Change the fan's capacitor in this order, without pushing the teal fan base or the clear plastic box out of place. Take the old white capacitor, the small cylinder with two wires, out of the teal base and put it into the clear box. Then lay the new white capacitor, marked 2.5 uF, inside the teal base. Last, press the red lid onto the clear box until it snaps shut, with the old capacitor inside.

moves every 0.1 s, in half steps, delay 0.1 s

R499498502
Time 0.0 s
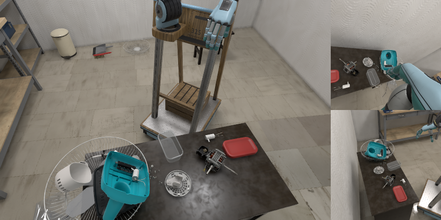C548 R556589422500600500446500416096t515488623i521606624m504606625r487607622l472604602e518494516

Rm500498500
Ri498500500m500481499r500489501l500498501
Ri496500500m500456485r500458494l502476507
Ri495500500m502445462r502437467l506446496
Rm502459456r503449447l507439468
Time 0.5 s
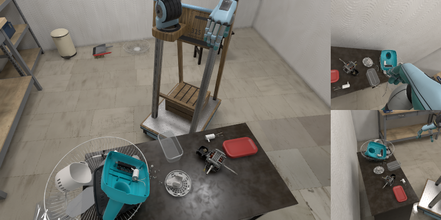C548 R556589422500600500446500416081t515488623i517606624m504561609r488563614l474577609e518494516

Ri498500500m502482469r502477457l505461455
Rl501488465
Rm500499494r500500496l500500486
Ri499500500m500500495r500501495l500501494
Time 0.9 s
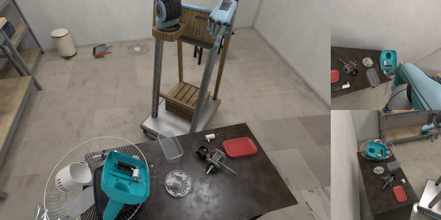C548 R556589422500600500446500416072t515488623i516605624m506543578r490540571l478538564e518494516

R493506495500500496500t500503501i500496501l501501496
R479516488502498490500t500507501i500493501
R459532474503498480500t500510501i500491501r500500499
R440544462505496470500t500511500i500490500
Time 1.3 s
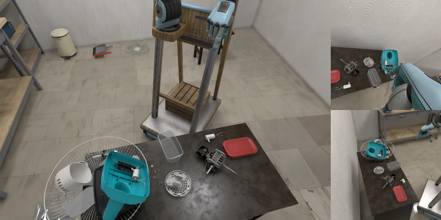C548 R553591420505600501447504415061t515495624i515598625m506544574r490541566l479539560e517494516

R424556452504496461500t500510500i500490500
R415562448506496457500t500510500i500490500
R416562446504496456500t500511500i500490500
R419558448503498458500t500512500i500489500
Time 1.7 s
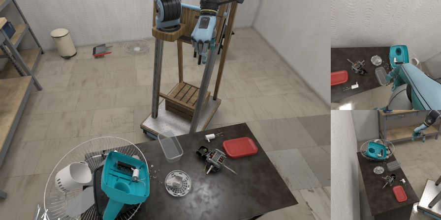C548 R541602412529596506452520414042t515507624i515585625m506544574r490540566l479539560e514494510

R424554452502498462500t500512500i500489500
R426554452504498463500t500510500i500489500e444522423
R426554452504496463500t500508500i500496500e427528416
R423558449504496461500t500501500i500496500e408538409
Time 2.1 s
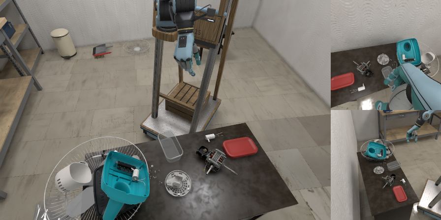C548 R529611403549587509459532414023t515520624i515573625m506543574r490540566l479539560e505498497

R417564447503496458500t500502500e383552404
R416566444504496456500t500506499i500492499r500500499l500500499
R418564445504496456500t500501500i499500500r500499500l500501500
R429556451502496460500t500503500i500497500r500499500l500501500
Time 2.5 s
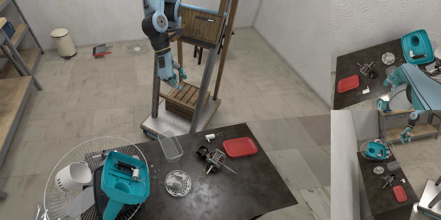C548 R515622394568572512470543415017t515524624i515568625m506543574r490540566l479539559e485508481

R441546463502496467500t500498501i500503501r500500501l500500501
R461530474502498477500t500499500i500501500
R479514488r500501500
hold
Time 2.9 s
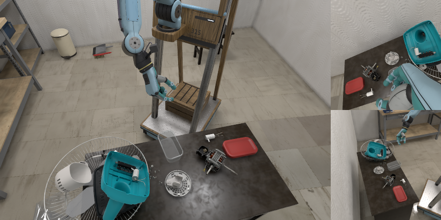C548 R507628388578560515479548415019t515523624i515570625m506543574r490540567l478539560e470518473

hold
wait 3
R504498501
R506498502
hold
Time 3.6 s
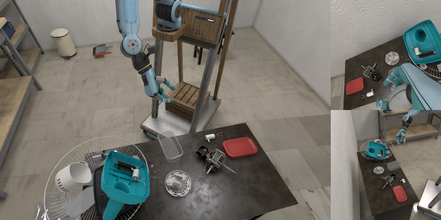C548 R507628388579560515479548415019t515523624i515570625m506543574r490540566l478539560e470518473

hold
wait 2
R499500497498502499500
R496504483497506503500
R491514462496512505500
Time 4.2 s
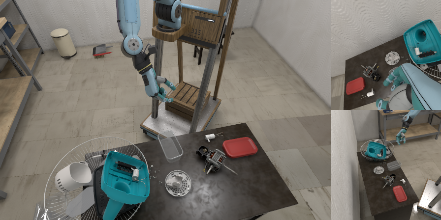C548 R507628388579560514478548415019t515523624i515570625m506543574r490540566l478539560e470518473

R485524439492518510500
R478534417491526512500
R470542399489532517500
R464552386488540519500
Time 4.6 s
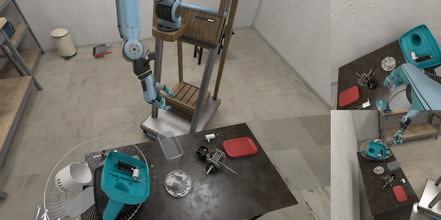C548 R504633376576565502466543416019t515523624i515570625m506543574r490541566l478539560e470524466

R459560377487546523500
R452568374486552527500
R446574377487556529500e527578423
R443580386488560532500e533586420
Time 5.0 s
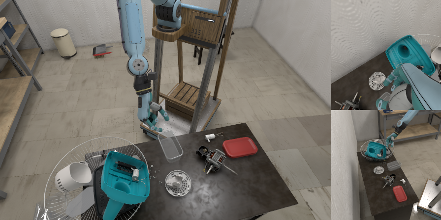C548 R496645354564574479440531426020t515523624i515570625m506543574r490541566l478539560e473535454

R439582402491562535500e538592423
R441582420493562536500e541598426
R444582438494562538500e548602431
R451580460496560539500e558600437
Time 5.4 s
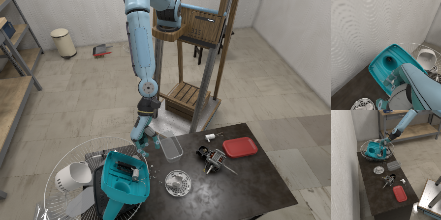C548 R485659336537582457414513451020t515523624i515570625m506543574r490541566l478539560e480551441

R461574479498558538500e563600443
R469566497499556536500e566596450
R477558510500552534500e563592458
R484548520500546534500e560584467
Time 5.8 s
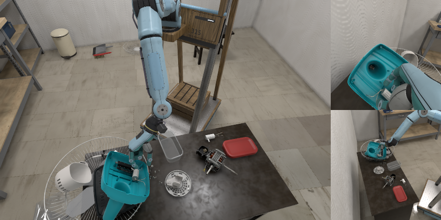C548 R476672332503586449402493483020t515523624i515570625m506543574r490541566l478539560e490567432

R491540524501538530500e550576474
R496532526501532526500e544566480
R498524527501526520500
R502516522501520515500
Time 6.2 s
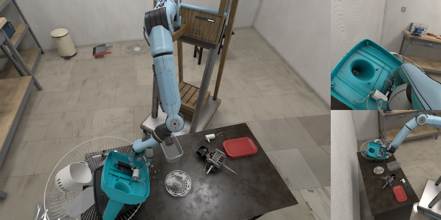C548 R473679336477585452403476505020t515523624i515570625m506543574r490541566l478539560e498579428

R501506515501512509500
hold
R500498504501502503500
hold
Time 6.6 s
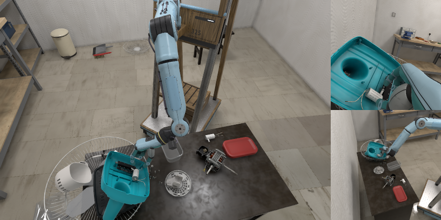C548 R473681338469584454405471511020t515523624i515570625m506543574r490541566l478539560e500581428

hold
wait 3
R497496501
hold
hold
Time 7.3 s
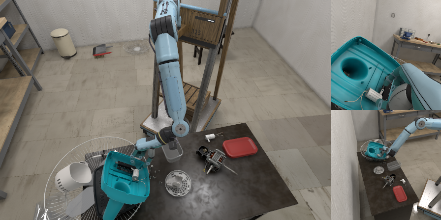C548 R473681338469584455405471511020t515523624i515570625m506543574r490541566l478539560e500582428

hold
R494512493
R489526485498500499500
R484538479
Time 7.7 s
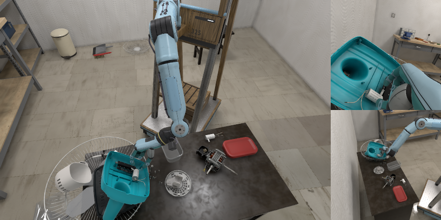C548 R472683337469584455405471511020t515523624i515570625m506543574r490541566l478539560e500584427

R485538477
R486536480
R487532482
R490526486
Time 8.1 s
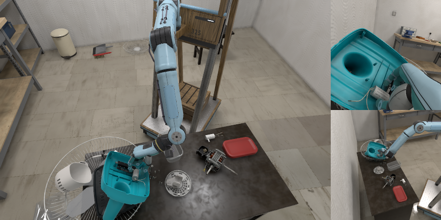C548 R470690333469583454405471512020t515523624i515570625m506543574r490541566l478539560e500594426

R493520491
R496510494
hold
hold
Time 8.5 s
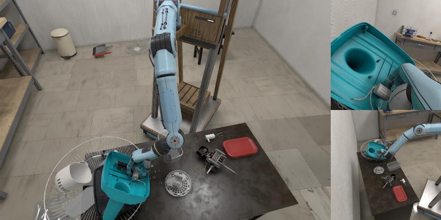C548 R469693331469583454405471511019t515523624i515570625m506543574r490541566l478539560e500598426

hold
Rt500502500
Rt500505500i500496500
Rt500508500i500493500
Rt500510500i500490500
Rt500505499i500496499r500500499l500500499
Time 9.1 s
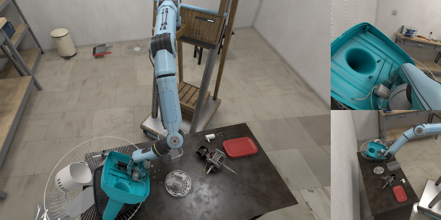C548 R469693331469583454405471511012t515528624i515566625m506543574r490541566l478539560e500598426

Rt501512496i502489496m500500497r500500497l501500497
Rt502521492i503480492
Rt502522492i503479492m500500497r500500497l501501497
R501496503t502523492i503479492m500500497r500500497l501500497
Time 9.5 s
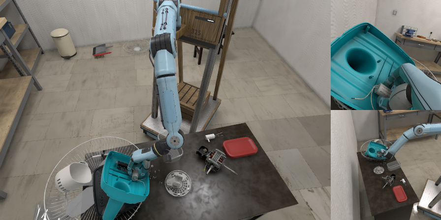C548 R469693331469583454405471511009t515530624i515564625m506544571r490540564l479539557e500598426

R502488505m500500497l501500498
R505478510m500500497r500500497l500500498
R507462515m500500497l500500498
R510448523
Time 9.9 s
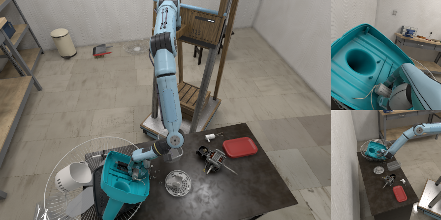C548 R469691332469583454405471511009t515530624i515564625m506544568r490540560l479540554e500595426

R515428529m500500497r500501497l500501498
R520416538501500498500
R534416551507508494500m500500497l500501498
R547426567511516487500
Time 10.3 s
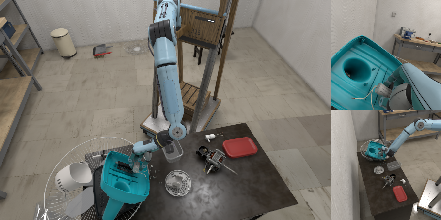C548 R472679337469583454405471511009t515530624i515564625m506544565r490541557l479541552e499578428

R566452579519526477500m500501498r500501499l500501499
R577478585527534470500
R584498588531540465500
R585506590531542465500r499501499
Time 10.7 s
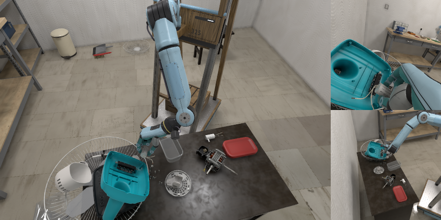C548 R483672351475591468405482524010t515530624i515564625m506545562r490542556l478542551e498569431

R585506590531544465500
R583508590531542465500
R576524581530538466500
R563542569526532471500
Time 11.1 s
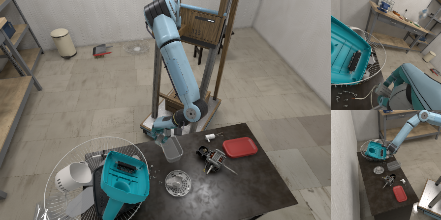C548 R498674367489599489411496545010t515530624i515564625m506545562r490543556l478542551e496569431

R542564546518522481500
R522574526511512489500
R509568510
R502552505
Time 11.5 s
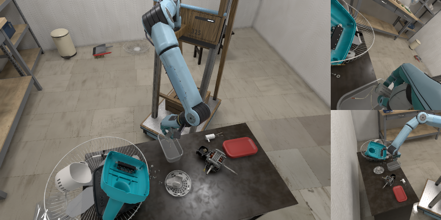C548 R505685374499600500417500556010t515530624i515564625m506545562r490543556l478542551e495578429

R501528503
hold
hold
hold
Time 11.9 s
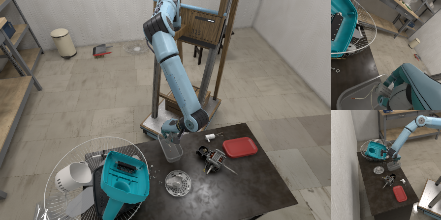C548 R506690375500600500417500556010t515530624i515564625m506545562r490543556l478542551e496581428

R499516502
R500536500
R500552500
R500556500
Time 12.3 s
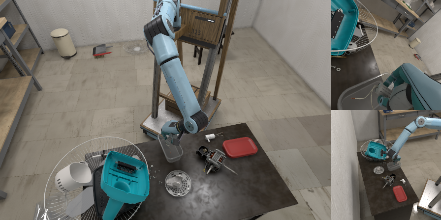C548 R506695374500600500417500556010t515530624i515564625m506545562r490543556l478542551e496585427

R499556502e517540496
R499554502e515544495
R501544503e511534498
R501532503
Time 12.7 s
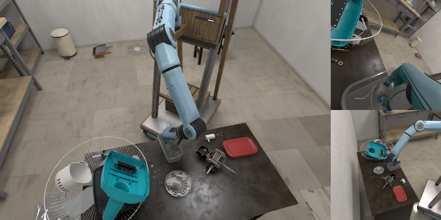C548 R506705374500600500417500556010t515530624i515564625m506545562r490543556l478542551e499593427

hold
R499504502
hold
hold
Rt501511497i502489497
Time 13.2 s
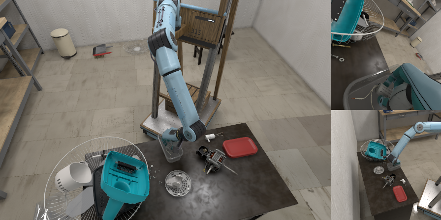C548 R506707374500600500417500556010t515530624i515564625m506545562r490543556l478542551e499594426

Rt500499500i500499500
Ri500501500
hold
Rt500500499i500501500
Rt500499500i500501500
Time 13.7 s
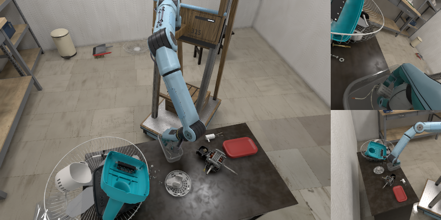C548 R506707374500600500417500556013t515528624i515566625m506545562r490543556l478542551e499594426

Ri500502500
Rt500499500i500501500
Rt500498500i500501500m500499503r500499502l500499501
Rm500499507r501497503l501497503
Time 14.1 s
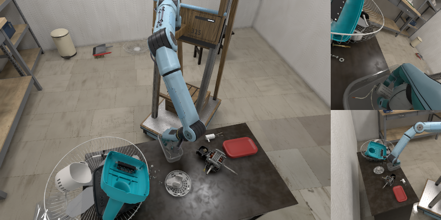C548 R506707374500600500417500556015t515526624i515568625m506544563r490542556l478542551e499594426

Rm500499509r500498506l500499504
Ri500501500m500498505r500499504l500499503
Rm500500505r500500503l500501504
Rm500500502r500500502l501499504
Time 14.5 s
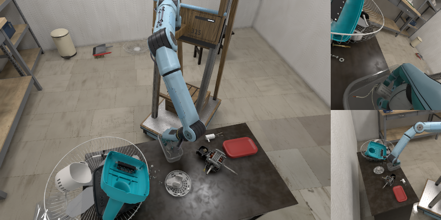C548 R506707374500600500417500556016t514525624i515569625m506542571r490540562l478540556e499594426

R501488503r500500502l501499504
R501468503m500501502r500500502
R499444502t501499500r500500502
R499424502r500500502
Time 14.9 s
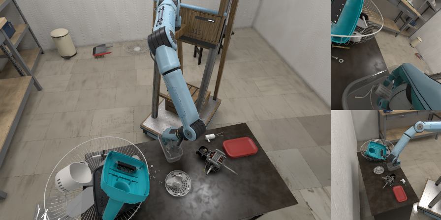C548 R506703374500600500417500556017t515525624i515570625m506543574r490540564l479539559e498591427

R501410503
R502394501
R507392503500492500500
R519398507500476500500
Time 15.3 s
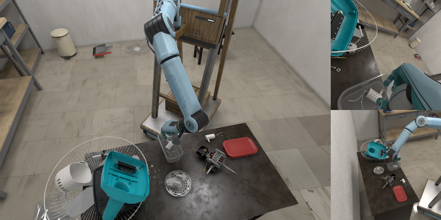C548 R506686374500600500417500555017t515524624i515570625m506543574r490540566l479539559e496577429

R535424514500458500500
R546454515500446500500
R549480517500440500500
R552492516500438500500
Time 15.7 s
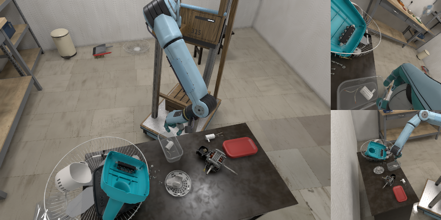C548 R513677376500600500404500529017t515524624i515570625m506543574r490540566l479539559e498565432

R552494516500438500500
R552496516500438500500
R551496517499436502500
R551496517499436502500
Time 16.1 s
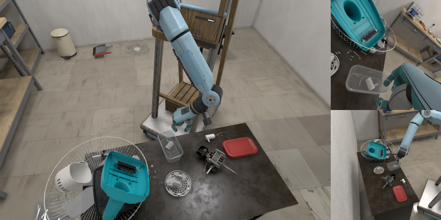C548 R521677379500600500400500492017t515524624i515570625m506543574r490540566l479539559e501559434

R551494517500436500500
R551494517500438500500
R551494517500438500500
R553496518498436499500
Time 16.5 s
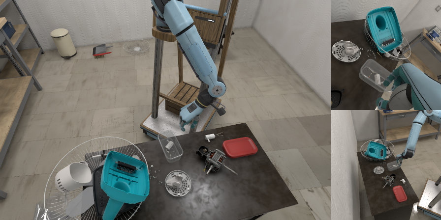C548 R530676381500600500411500455017t515524624i515570625m506543574r490540566l479539559e504554436

R552496516498436499500
R551496517500436500500
R552496516500438500500
R551494517500438500500
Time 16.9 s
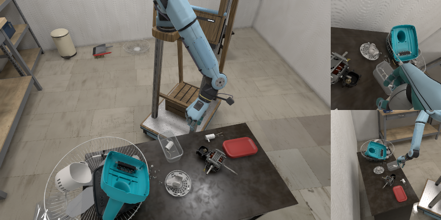C548 R539676384499600500434499425017t515524624i515570625m506543574r490540566l479539559e505550438

R551496517501438498500
R549496517501436498500
R550496515500436500500
R550494515498436499500
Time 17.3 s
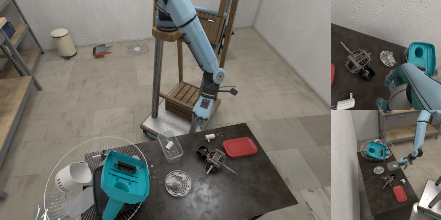C548 R548675386499600500467500406017t515524624i515570625m506543574r490540566l479539559e504547439

R552496516498438499500
R551500517501438498500
R547518516501440498500
R542546514501446498500
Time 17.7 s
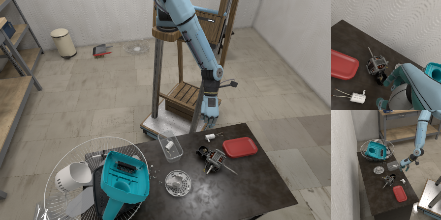C548 R557676389499600500504500400017t515524624i515570625m506543574r490540566l479539559e503546440

R532572512500460500500
R519586507
R507580503e488582465
R499566502e485570473
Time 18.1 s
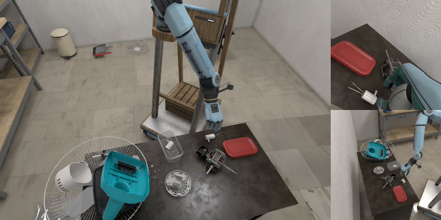C548 R561689390499600500522500402017t515524624i515570625m506544574r490540566l479539559e502559434

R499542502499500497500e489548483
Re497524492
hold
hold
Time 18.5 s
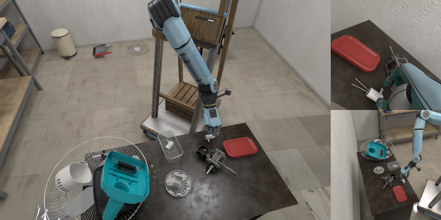C548 R561695390500600500522500402017t515524624i515570625m506544574r490540566l479539559e501564432

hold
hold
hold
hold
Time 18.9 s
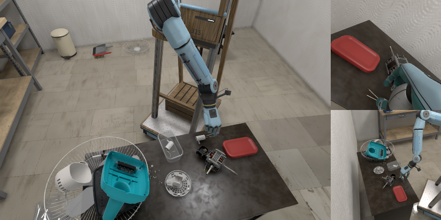C548 R561695390500600500522500402017t515524624i515570625m506544574r490540566l479539559e501564432

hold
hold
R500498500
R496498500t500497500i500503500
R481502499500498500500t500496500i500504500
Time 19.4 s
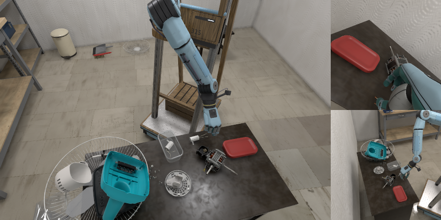C548 R561695390500600500522500402018t515524624i515570625m506544574r490540566l479539559e501564432

R463506496500496500500
R442510495500494500500
R432512493500492500500
R424514492500492500500
